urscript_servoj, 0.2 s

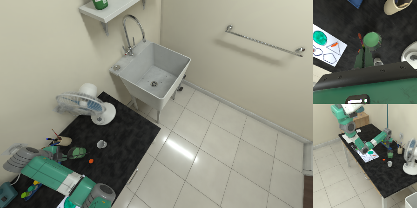R joints -106 16 11 94 0 -106 -43, -73 477 174, -6 5 -100, 67 74 0, 5. Torso joints 317. Base. Camera 251 33 868, 35 23 -91, 55 -84 0
servoj([-1.8548, 0.2770, 0.1946, 1.6377, 0.0044, -1.8530, -0.7436])
rq_move(243)
set_torso([0.317])
set_base([0.000, 0.000, 0.0000])

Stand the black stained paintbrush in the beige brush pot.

servoj([-1.7774, 0.3340, 0.2485, 1.6493, 0.1120, -1.7931, -0.7972])
rq_move(255)
